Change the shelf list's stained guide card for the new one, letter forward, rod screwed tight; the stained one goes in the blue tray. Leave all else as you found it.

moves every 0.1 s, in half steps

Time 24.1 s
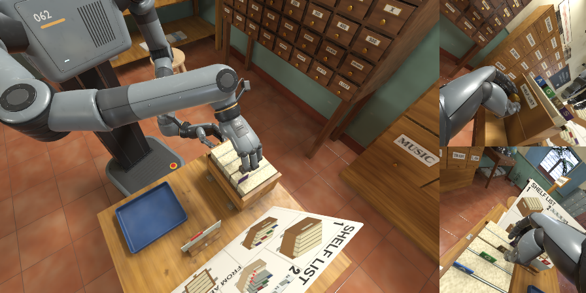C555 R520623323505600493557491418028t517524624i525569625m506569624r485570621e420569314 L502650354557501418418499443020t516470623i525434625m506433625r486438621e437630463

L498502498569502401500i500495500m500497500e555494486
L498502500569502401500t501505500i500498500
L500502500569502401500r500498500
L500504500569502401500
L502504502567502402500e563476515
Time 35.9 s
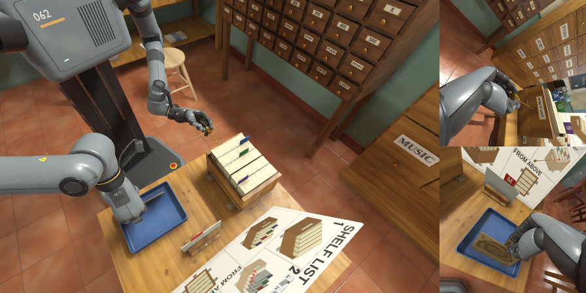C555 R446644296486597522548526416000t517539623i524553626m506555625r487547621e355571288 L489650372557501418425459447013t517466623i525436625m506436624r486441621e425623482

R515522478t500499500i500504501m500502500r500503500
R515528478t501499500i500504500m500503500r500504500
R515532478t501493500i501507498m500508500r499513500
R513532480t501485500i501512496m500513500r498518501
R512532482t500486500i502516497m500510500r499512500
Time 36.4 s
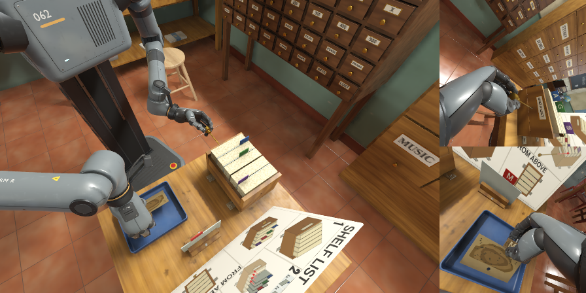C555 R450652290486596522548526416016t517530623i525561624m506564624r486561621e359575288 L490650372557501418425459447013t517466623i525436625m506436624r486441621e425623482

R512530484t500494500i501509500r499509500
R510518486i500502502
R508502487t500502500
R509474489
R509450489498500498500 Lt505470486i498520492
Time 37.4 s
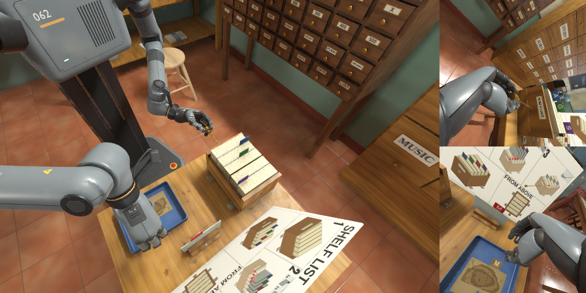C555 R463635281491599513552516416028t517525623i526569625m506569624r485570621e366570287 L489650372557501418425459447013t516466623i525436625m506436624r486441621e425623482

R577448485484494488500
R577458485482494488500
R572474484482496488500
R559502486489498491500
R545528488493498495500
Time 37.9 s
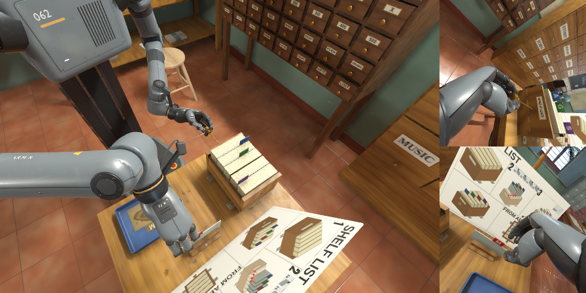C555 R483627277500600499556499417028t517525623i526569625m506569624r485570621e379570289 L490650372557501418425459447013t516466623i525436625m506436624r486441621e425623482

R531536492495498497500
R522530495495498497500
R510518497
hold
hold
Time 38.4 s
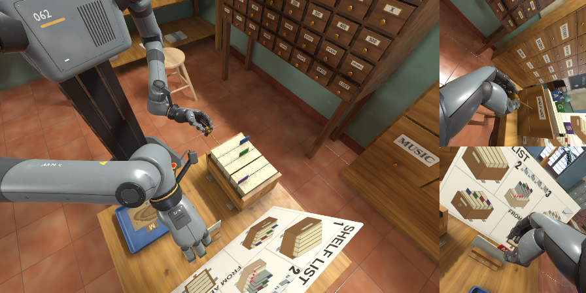C555 R488633275502600496557496418028t517525623i526569625m506569624r485570621e384573291 L490650372557501418425459447013t516466623i525436625m506436624r486441621e425623482

hold
R500512502t500502500i500496500m500498500r500497500
R500522502t500504500i499494500m500495500r500495500
R500528502t500504500i499494500r500495500
R500526500500502498500t500504500i499494500m500495500r500495500
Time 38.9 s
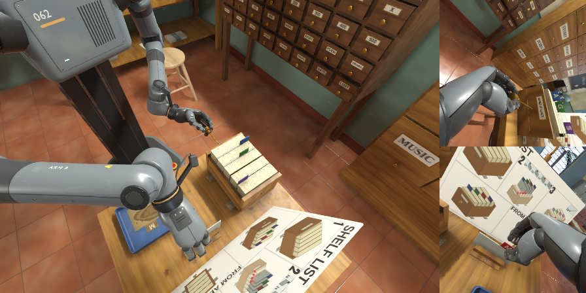C555 R488638275502600496557496418019t517528623i525563625m506564624r486565621e384574291 L490650372557501418425459447013t516466623i525436625m506436624r486441621e425623482

R500520500t500503500i499494499m500495500r500495500
R500514502t499503500i499494499m500495500r500495500
Rt499504500i499494500m500495500r500495500
R498502500t500504500m500495500r500495500
R498500498500502500500t500504500i500495500m500495500r500495500
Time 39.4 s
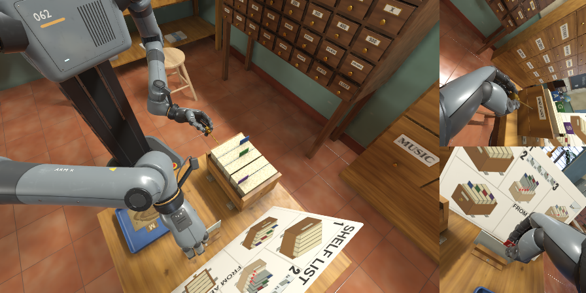C555 R488640276503600496557495418007t517533623i524555625m506557625r486558621e384576292 L490650372557501418425459447013t516466623i525436625m506436624r486441621e425623482

R500500500t500504500m500495500r500495500
Rt500504500i500497500m500495500r500495500
R500498500500498500500t500504500
R500494500t501506498i500496498m500499499r500494500
R498488500t502518493i499489495m500496497
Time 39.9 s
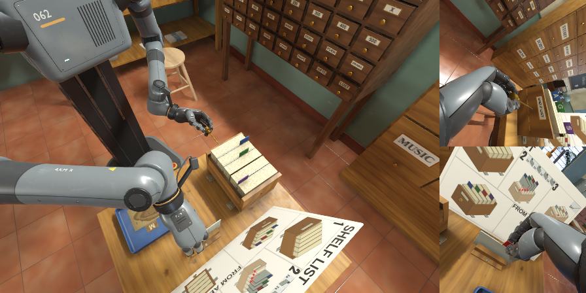C555 R488640276503600496557495418000t517537623i524552625m506553625r487549621e384575292 L490650372557501418425459447013t516466623i525436625m506436624r486441621e425623482

R500480500t504528486i499483491m500492495e493496497
R500474500t504530485i499482491m500491495e495496497
R500468500i498481491m500490495e497492496
R500462502
R503452508t505528486
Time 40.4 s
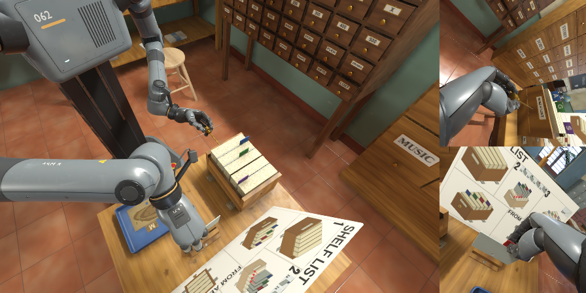C555 R488632276503600496557495418000t516540622i524551625m506553624r487547621e384573291 L490650372557501418425459447013t516466623i525436625m506436624r486441621e425624482

R508440513
R513422518498500500500
R518408526
R524408539498500498500
R530416554496500499500
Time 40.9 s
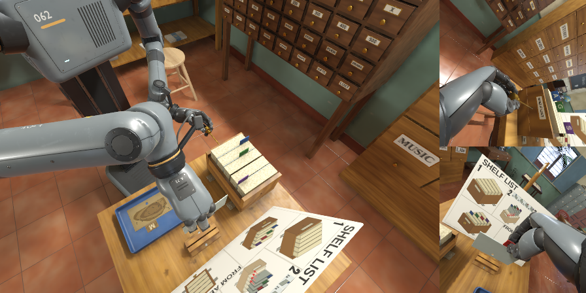C555 R493610283504600495556493418000t516540622i524551625m506553624r487547621e387565290 L489650372557501418425459447013t516466623i525436625m506436624r486441621e425624482

R537444574495500497500
R544470585495502497500
R547490592493502497500e563502531
R548498596493502497500e568504539
R550502594493502497500e569502545
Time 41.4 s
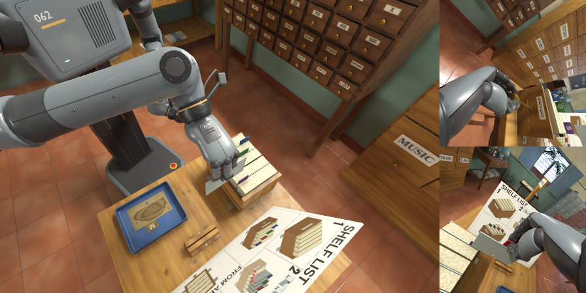C555 R505604307507599489555487417000t516540622i524551625m506553624r487547621e403562297 L490650372557501418425459447013t516466623i525436625m506436624r486441621e425624482

R551506588495500497500e566504549
R553514571495500497500
R552520553498500498500
R544522536
R534518526
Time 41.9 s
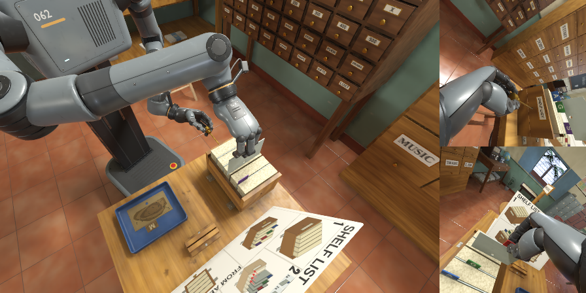C555 R519608322508599487555485418000t516540622i524551625m506553624r487547621e418563311 L490650372557501418425459447013t516466623i525436625m506436624r486441621e425623482

R518512514e517494518
hold
hold
hold
hold
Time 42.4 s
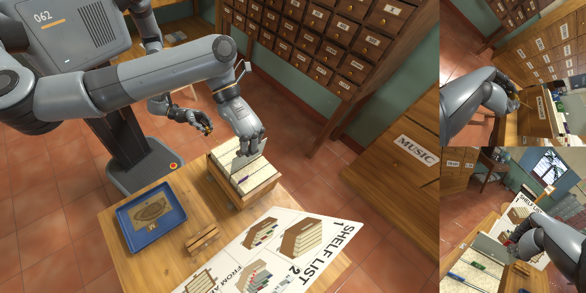C555 R520609323509599487555485418000t516540622i524551625m506553624r487547621e420562313 L489650372557501418425459447013t516466623i525436625m506436624r486441621e425624482

hold
R500502500504502497500
R500506498508504497500
R499508496508504497500t506528487i498480490m500489494
R501510496508504497500
R500508498506504497500 Lt506471487m500511495
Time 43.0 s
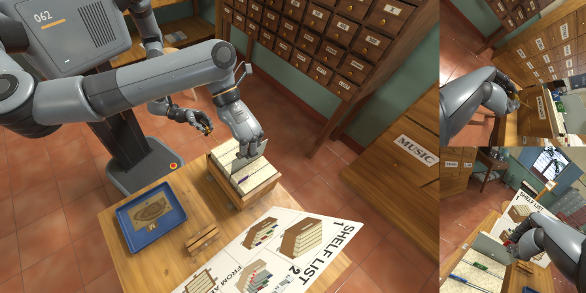C555 R520611323511599492552488415000t516539623i524551625m506553624r487547621e419564312 L489650372557501418425459447013t516466623i525436625m506436624r486441621e425624482

R500508500
R500508500
R500512500
R500512500
R500510502498500502500
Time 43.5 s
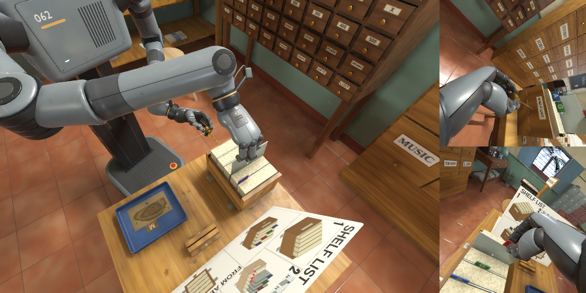C555 R521614323511599493551488415000t516539623i524551625m506553624r487547621e419565312 L490650372557501418425459447013t517466623i525436625m506436624r486441621e425624482

hold
hold
hold
R500514502496500501500
R501530504492502501500
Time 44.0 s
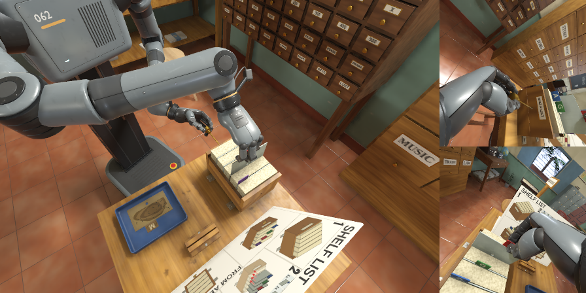C555 R521614323510599492551488415000t516539623i524551625m506553624r487547621e420565313 L490650372557501418425459447013t517466623i525436625m506436624r486441621e425624482

R501542504e510502513
R500546502496500501500e507500509
R500548500e503512508
R498550500
R498540500
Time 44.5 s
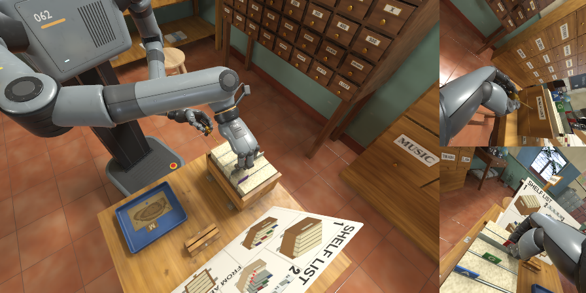C555 R521628323509599488551485415000t516539623i524551625m506553624r487547621e422568316 L490650372557501418425459447013t517466623i525436625m506436624r486441621e425624482

R498528500
R500514500e503500504
Re502494502
hold
hold
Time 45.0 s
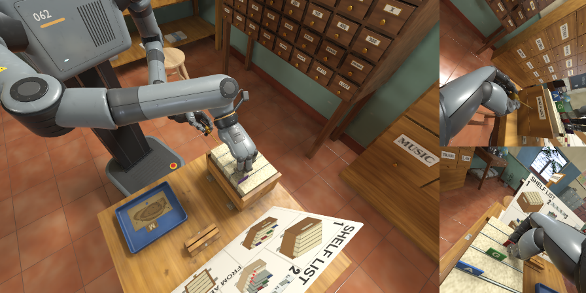C555 R521631323509599488551485415000t516539623i524551625m506553624r487547621e422569317 L489650372557501418425459447013t517466623i525436625m506436624r486441621e425623482

Rt504521491i499485493m500491496 L502500498
R500502500500502500500t501507498i500495498m500497499 L503500493
Rt500499500i500501500m500501500r500501500 L507500491
R500500500t500499500i500501500m500501500r500502500 L510500486
R500490500500498500500t500499500i500502500m500502500r500503500 L520500473
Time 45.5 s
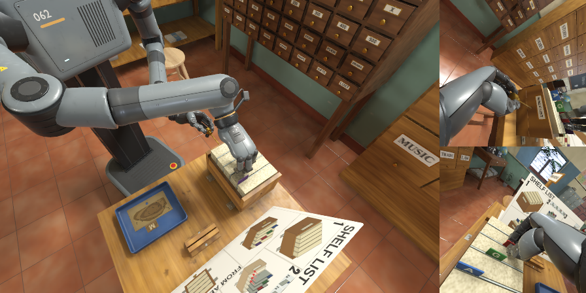C555 R521631323509599488550485415000t516537623i524553625m506554625r487548621e422569317 L491650370557500418425459447013t517466623i525436625m506436624r486441621e426624480

R500476498t500498500i500502500m500502500r500503500 L528500458
R499460496t500495500i501507500m500507500r499507500 L533500451
R499448494t501491500i501510500m500509500r499512500 L534500453
R497430482t501494501r499510500 L531500459
R494416471r499509500 L525500464
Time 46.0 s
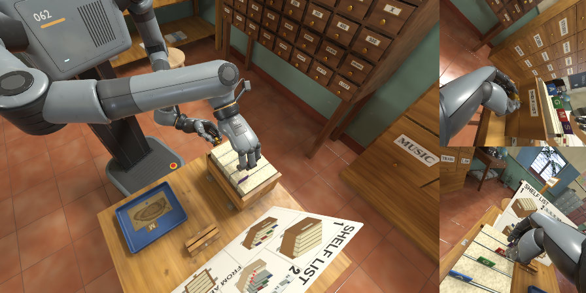C555 R520620321510599488551485415017t517530623i525562625m506563625r486560621e421563314 L499650358557500418425459448013t517466623i525436625m506436624r486441621e431629469

R494422471 L518500473500500500500e523508475
R495440477 L514500482
R498468486 L507500491
hold
hold
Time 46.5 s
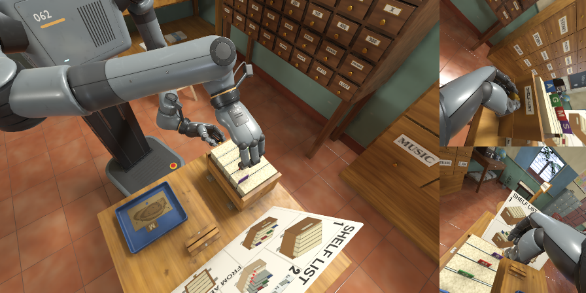C555 R519607316510599488551485415019t517529624i525564625m506564625r486565621e418557310 L502649354557500418425459448013t517466623i525436625m506436624r486441621e434630465

hold
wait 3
R502502498
hold
hold
hold
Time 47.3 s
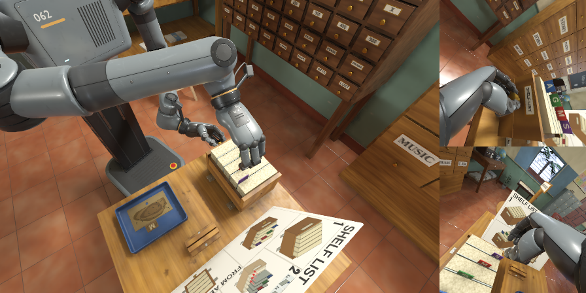C555 R519607316510599488551485415019t517529624i525564625m506564625r486565621e418557310 L502649354557500418425459448013t517466623i525436625m506436624r486441621e434630465

L504504497529502460500
L502508498557502419500
L504508497569502401500t504470487m500509497e548498481
L504506499569502401500e559494486
L506504499571502401500
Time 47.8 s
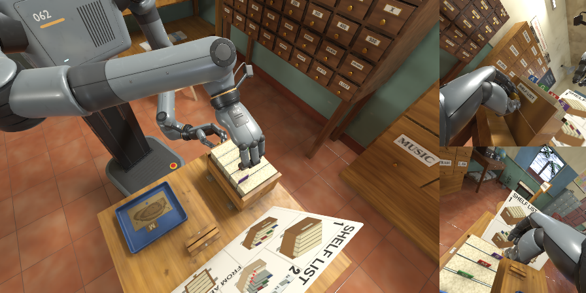C555 R519607316510599488551485415019t517529624i525564625m506564625r486565621e418557310 L502651354557500418424538447013t518466623i525436625m506437624r486441621e443630462

L506502501569500401500
L506502501569502401500e561482503
L508500501569502401500
L508498503571502399500
L508496503569502399500e560464538
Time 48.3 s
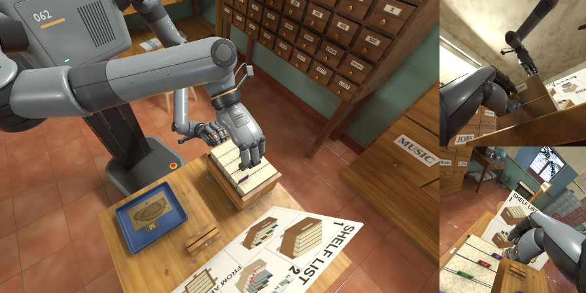C555 R519607316510599488551485415019t517529624i525564625m506564625r486565621e418557310 L503651354557501418495600497013t517467623i525437624m506437624r486441621e457625464

L506496501569502401500e561456546
L506494501569502401500
L506492501569502401500
L504492499569502399500
L504492499569502399500
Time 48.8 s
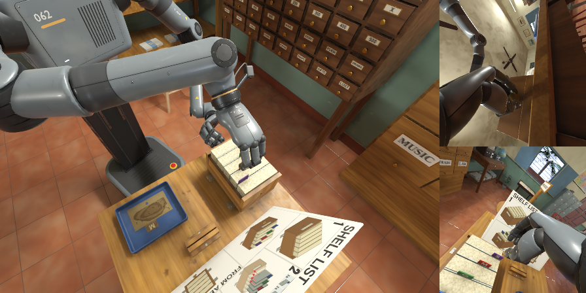C555 R520607316509599488551485415019t517529624i525564625m506564625r486565621e418557310 L503651355557501418571548551013t518467623i525437624m506437624r486441621e469612479

L502492498569502401500e519452546
L499492496569502399500t503470487
L497492496569504399500
L495494495569502401500
L495494495569502401500
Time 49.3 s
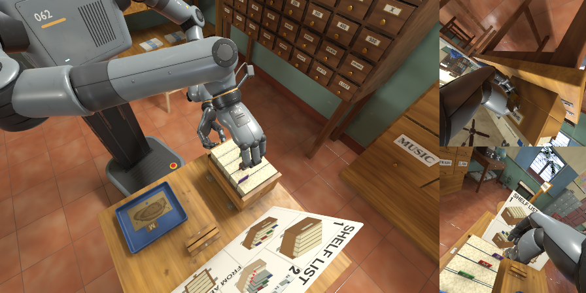C555 R520607316509599488551485415019t517529624i525564625m506564625r486565621e419557311 L504650355557500418567442547013t517467623i525437624m506437624r486441621e470606487

L495496493569502401500
L493498493569502399500e516520457
L495500493567502402500e514528443
L495500493564502408500e513528438
L495500495540500442500
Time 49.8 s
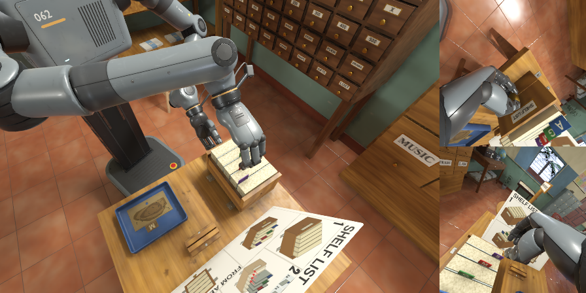C555 R520607316509599488551485415019t517529624i525564625m506564625r486565621e419557311 L503650355557500418488401492013t517466623i525437624m506437624r486441621e474610476

L495500495515500478500
hold
hold
L497500496499500504500t501484495i499510497m500504499
L498500498497500507500t501500500i500501500m500501500
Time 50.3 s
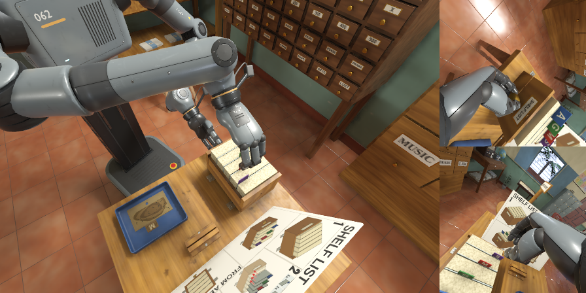C555 R520607316509599488551485415019t517529624i525564625m506564625r486565621e418557311 L503649355558500418479403485014t517467623i525436624m506437624r486441621e474611474

L498500500495500507500t500501500i500499500m500499500r500499500
L498500500491500511500t500501500i500499500m500499500r500498500
L498500500470500543500t500501500i500498500m500498500r500497500
L498502500446500578500t500502500i500498500m500497500r500496500
L498502502433500596500t500509500i501494500m500494500r499491500
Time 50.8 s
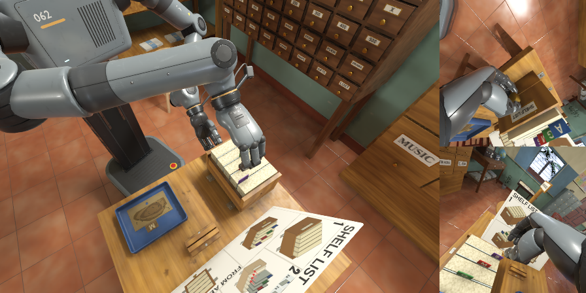C555 R519607316509599488551485415019t517529624i525564625m506564625r486565621e418557310 L503650354557500418512401508020t517470624i525433625m506434624r486438621e473609480

L501500504431500599500t500509499m500496500
R500500502 L503500506431500599500t500505500i500498500
L503502506433500596500t500501500i500501500
L502504502433500596500e508496497
L502502502431498599500
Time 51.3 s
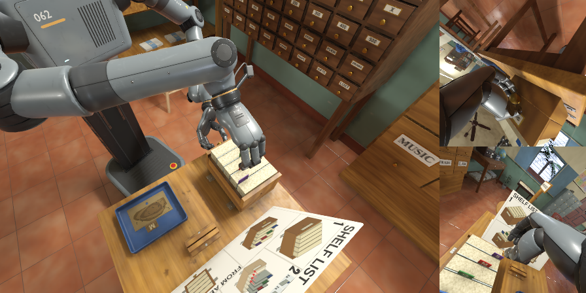C555 R519607316509599488551485415019t517529624i525564625m506564625r486565621e418557311 L503650355557500418575459552031t517477624i526429625m506430625r485430621e470606486

R500500498 L502502502431498597500
L500504502431500597500
L498504500431500597500e486544447
L496504499431498597500
L495504497431498597500
